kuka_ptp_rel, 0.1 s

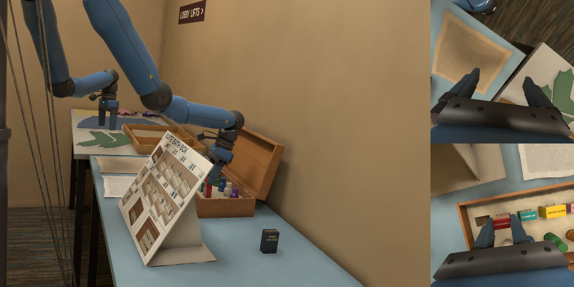R joints 6 30 53 5 -99 16, 539 -249 921, -27 11 -96, 38 93 0, 35. L joints 28 18 85 0 -102 -28, 490 430 981, 0 0 -100, 0 100 0, 94. Torso joints 845. Base. Camera -420 -1286 1344, 67 72 -20, 74 -66 11

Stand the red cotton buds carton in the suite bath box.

R: PTP_REL {A1 -0.01, A2 0.25, A3 -1.10, A4 -0.01, A5 0.85, A6 -0.06}
R: GRIP(33.5)
